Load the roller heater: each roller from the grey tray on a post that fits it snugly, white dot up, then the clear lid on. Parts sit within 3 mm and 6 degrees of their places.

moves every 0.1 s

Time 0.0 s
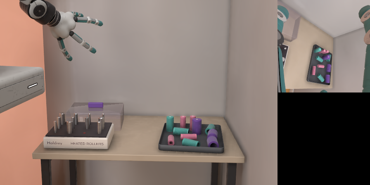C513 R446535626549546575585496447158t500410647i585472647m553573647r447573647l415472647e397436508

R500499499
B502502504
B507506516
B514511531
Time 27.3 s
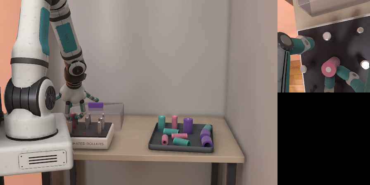C513 R432612646484585550531552420058t500463647i612464630m510534643r491537643l387463629e428483547

Rm496501500r505502500
Rm501500501r499499501
Rm503499502r497498502
Rm505499502r495498502
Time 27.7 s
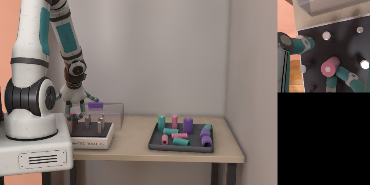C513 R432612646484585550531552420058t500463647i612464630m511535644r491537644l387463629e428483547

Rm505498502r494497502
Rm505498502r494497502
Rm505498502r495497502
Rm506498501r494496501
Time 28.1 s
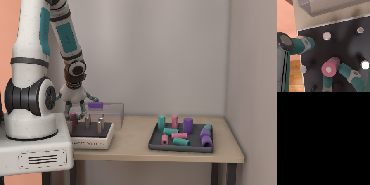C513 R431612646484585550531552420058t500463647i612464630m517532646r484534647l387463629e428483547

Rm505498500r494496500
hold
Rm502499500
R500498499
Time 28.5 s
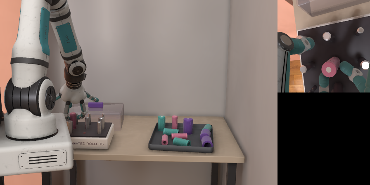C513 R431612646484585550531552420058t500463647i612464630m522530646r479530646l387463629e428483547

R500488499
R500476499
R500470498
R502470499
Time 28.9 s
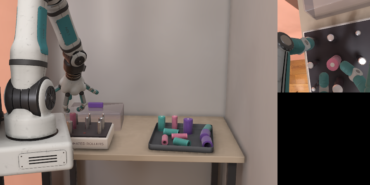C513 R431602646484585550531552420059t500463647i612464630m522530647r479530646l387463629e427482541

R509474502500502501500
R518480506501504501500t500498500m501501500r499501500
R533489512500507501500t500495500m503504500r496504500
R548498517497509501500t500493500m504506500r495506500
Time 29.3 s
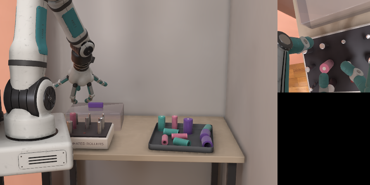C513 R440595649486585551525553419062t500461647i612464630m523531647r477531646l387463629e428481538

R555504520496510501500t500494500m504505500
R556507520497509501500
R555508519498509501500
R555508519498509500500
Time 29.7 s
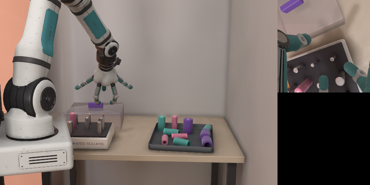C513 R467599659492588548511548413074t500455647i612464630m527536647r474536646l387463629e436485551

R555509520497508500500
R554510520497507500500
R554511519498507500500
R554511519499507499500
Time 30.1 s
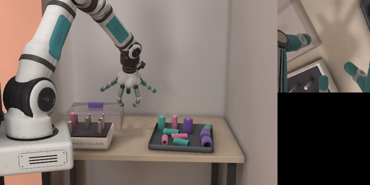C513 R492604668496590544501544410074t500455647i612464630m527536647r473536646l387463629e448494563

R553512519499507499500
R552513519499506499500
R551514519500506498500
R549516517500506498500
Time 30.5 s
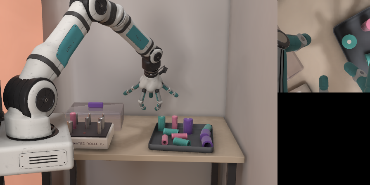C513 R516611676501590543493543410074t500455647i612464630m527536647r473536646l387463629e460506574

R539516514500504498500
R527515509500503498500
R513508505
hold
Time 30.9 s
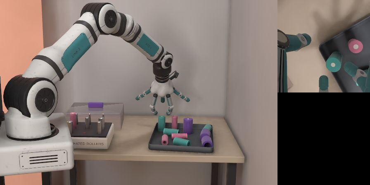C513 R526616680504591542490542410074t500455647i612464630m527536647r473536646l387463629e467516579

hold
R499499498
hold
hold
hold
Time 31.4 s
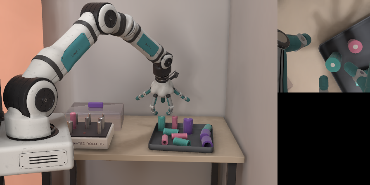C513 R526616680504590542490543410074t500455647i612464630m527536647r473536646l387463629e467516579

R498499498
hold
R499498499
hold
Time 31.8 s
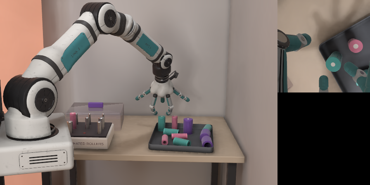C513 R526616680504590542490543410074t500455647i612464630m527536647r473536646l387463629e467516579

hold
R499505503
R499512506t500502500i501500499m499499500r501499500
R499515504t500501500m499500500r501500500
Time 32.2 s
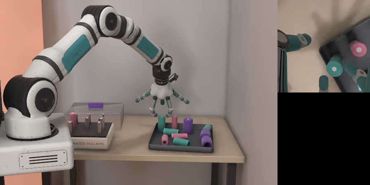C513 R526620682504591542490542410073t500456647i611464631m526536647r474536646l387463629e468518581

R499513501t500504499i499500500m497497499r502497499l501501501
R499510499t500501500i502499498m499499500r500499500l500501500
R499507499
Rt500503500i502499498m498497500r502498500l502500501
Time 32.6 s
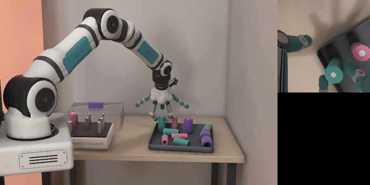C513 R526625682504591542490543410070t500457646i611464631m525535646r474535646l388464630e468521582

Rt500501500i502499498m500499500r501500500l499499499
Rt500501500i501500499m500499500r501499500l499499499
Rt500504499i500501500m498497499r502497499l502501502
Rt500503500i502500498m498498500r501498500l500501500
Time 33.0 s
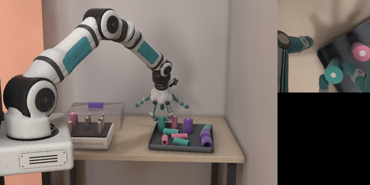C513 R526625682504590542490543410064t500461646i610464632m524532646r476533646l389464630e468521582

Rt500504500m497497500r502497500l499500500
Rm498498501r502497501
Rt500499500i503499497m500500501r500501500
Rt500502499i501499499m498498499r501499499l502500502
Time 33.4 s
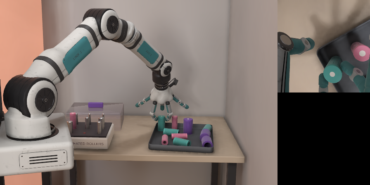C513 R526625682504590542490543410061t500462646i610465632m523531647r476531646l388464630e468521582

Rt500504499i498500502m498497498r502498499l505501504
Rt500505499i496501504m497496498r503497499l506502506
Ri494502505r503497499l507502505
Rt500502500i495502504l506502505
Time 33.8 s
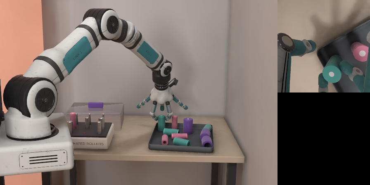C513 R526625682504590542490543410055t500467645i605466636m522528646r477529646l395466636e468521582

Rt500502500i497501503m497498500r503497500
Rr503498500
Rt500496501i510497491m499502501r502501501l489497491
Rm499503501
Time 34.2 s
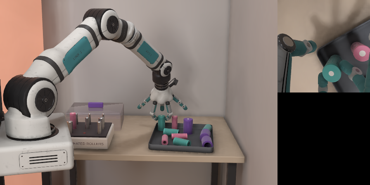C513 R526625682504590542490543410053t500468645i604466637m522528646r477529646l396466637e468521582

Rl491497492
Ri505498496
Ri502499498m498501500r502500500
Rt500502501m499500500
Rt500504501r501500500
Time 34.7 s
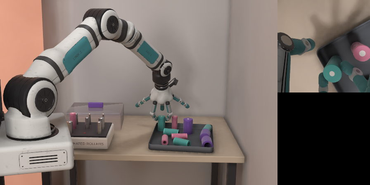C513 R526625682504590542490543410058t500464646i612463629m523530647r477530647l388464630e468521582

R500498499t500504500
R500497499t500501499i500500501m497497499r503498499
R499492499t500503498i497501503m495495498r505495498l504501503
R499480500501499499500i494502505l506502505
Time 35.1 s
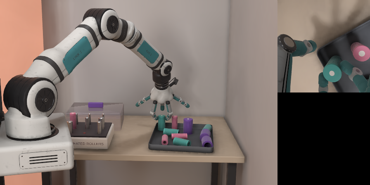C513 R526623682504590542490543410054t500468646i612463630m522529647r478529647l388464630e468521582

R499467506503499497500t500504499i494502505m495495498r505495498l506502505
R500455518507499495500i494502505l506502505
R499452531509499495500t500501500i494502505l506502505
R497457541509499494500i494502505l506502504
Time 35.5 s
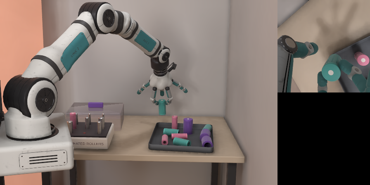C513 R526606690509586550495551414048t500472645i605466636m522526646r478526646l396466636e465516581

R491465546509498494500i494502504l506502504
R480471548509497496500i494502504l506502504
R468475539508497497500i495502503l506502504
R454482520504497499500i495502503l505502503
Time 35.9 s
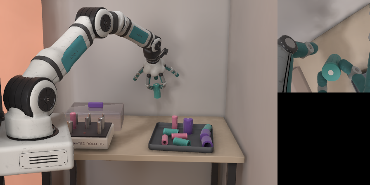C513 R520595709512580559501560420048t500471645i599468640m522526646r478525646l402468640e461520586

R444485499501497502500
R443491481498497503500i497501502
R446495470495497503500l501500500
R450497463494497503500l501500500
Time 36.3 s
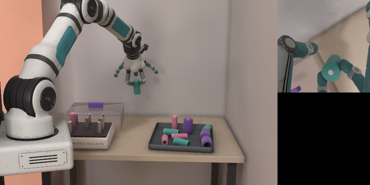C513 R494589706507580559503559419048t500471645i594469643m522525646r478525646l406470643e450506580

R453499458494497504500i499500500
R455500454494497503500
R458500452494498503500
R460501451494498503500
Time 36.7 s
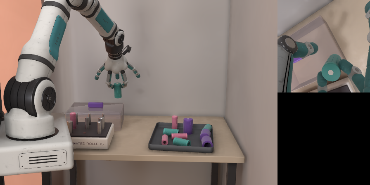C513 R474590687502585553503553415048t500471645i593470643m522525646r478525646l407470643e440493567

R462502450494497502500
R463503448494497502500
R466503447494498502500
R468504447495498502500
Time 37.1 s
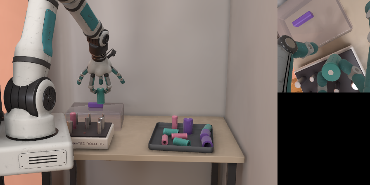C513 R458591665498589546505546411048t500471645i593470643m522525646r478525646l407470643e432485551

R472506451495498502500
R478509460495498502500
R486508473
R494504487
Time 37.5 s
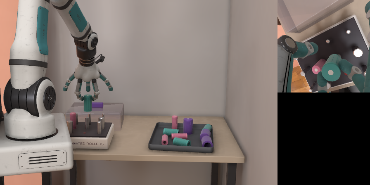C513 R447594648495591541506542409048t500471645i593470643m522525646r478525646l407470643e428481539

hold
hold
R500500499499500500500
R500499499
